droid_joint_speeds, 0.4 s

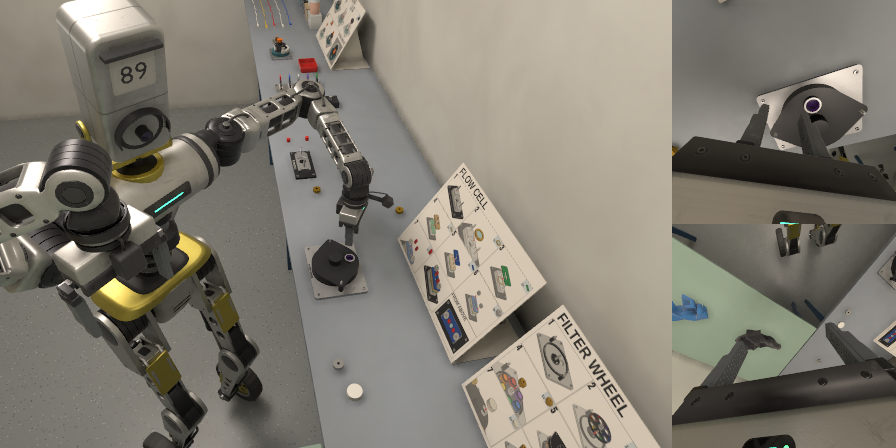R joints 159 47 -119 98 -43 109 -132, 327 -236 1313, 0 0 -100, 0 100 0, 110. L joints 71 88 -86 120 82 -78 -134, 325 383 934, 0 0 -100, 24 -97 0, 41. Torso joints 462. Base. Camera 769 -427 1833, -38 62 -68, 84 55 3

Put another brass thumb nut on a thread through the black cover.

[0.00, 0.00, 0.00, 0.00, 0.00, 0.00, 0.00, 0.00, -0.05, 0.14, 0.07, -0.58, 0.19, 0.05, -0.07, 0.65, 0.000, 0.000, 0.000, 0.000]
